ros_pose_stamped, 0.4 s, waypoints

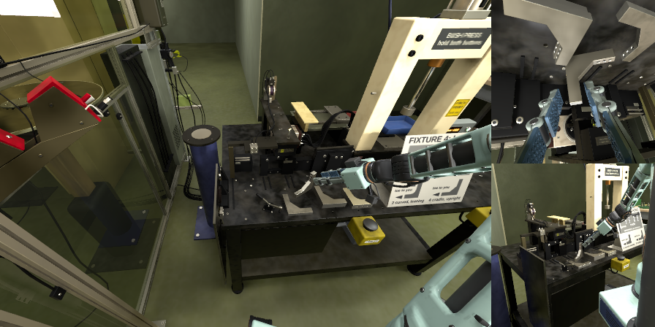R 579 -1 99, 48 54 -70, -78 62 -6, 37. Base. Camera 1 155 610, 74 19 -65, 25 -97 0
pose: {position: {x: 0.5788, y: -0.0006, z: 0.0995}, orientation: {x: -0.413, y: 0.824, z: 0.144, w: 0.361}}
gripper: {position: 0.0375}
base: {forward: 0.0000, left: 0.0000, turn_left: 0.000}

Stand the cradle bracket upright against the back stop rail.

pose: {position: {x: 0.5690, y: -0.0155, z: 0.1032}, orientation: {x: -0.572, y: 0.776, z: 0.017, w: 0.267}}
base: {forward: 0.0000, left: -0.0002, turn_left: 0.000}
